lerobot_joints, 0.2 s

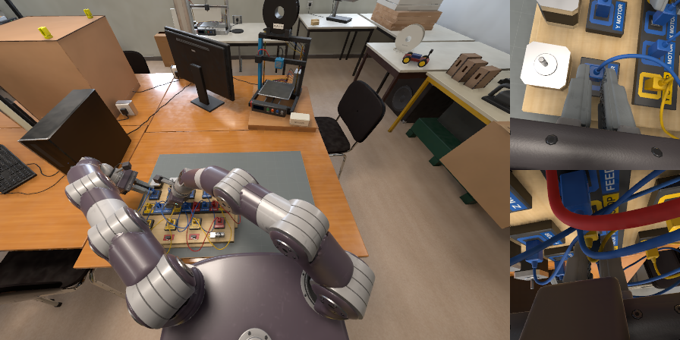R joints -51 52 32 45 53 30 98, 389 352 79, 0 62 -78, -100 0 -1, 14. L joints 46 78 -1 43 -153 -91 -144, 457 458 79, 1 -64 -77, -100 1 -2, 14. Torso joints 625. Base. Camera 15 -1 764, 62 -2 -78, -3 -100 0
{"right_j1.pos": -50.7, "right_j2.pos": 52.0, "right_j3.pos": 32.1, "right_j4.pos": 45.0, "right_j5.pos": 52.6, "right_j6.pos": 29.7, "right_j7.pos": 98.4, "right_grip.pos": 15, "left_j1.pos": 46.2, "left_j2.pos": 77.9, "left_j3.pos": -1.1, "left_j4.pos": 42.6, "left_j5.pos": -153.1, "left_j6.pos": -91.2, "left_j7.pos": -143.8, "left_grip.pos": 14, "t1.pos": 624.7, "forward.pos": 0.0, "left.pos": 0.0, "turn_left.pos": 0.0}

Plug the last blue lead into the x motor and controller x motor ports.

{"right_j1.pos": -50.8, "right_j2.pos": 54.1, "right_j3.pos": 31.7, "right_j4.pos": 43.9, "right_j5.pos": 52.6, "right_j6.pos": 29.5, "right_j7.pos": 98.3, "right_grip.pos": 0, "left_j1.pos": 46.1, "left_j2.pos": 80.0, "left_j3.pos": -1.4, "left_j4.pos": 40.9, "left_j5.pos": -153.2, "left_j6.pos": -91.2, "left_j7.pos": -143.6, "left_grip.pos": 0, "t1.pos": 623.8, "forward.pos": 0.0, "left.pos": 0.0, "turn_left.pos": 0.0}
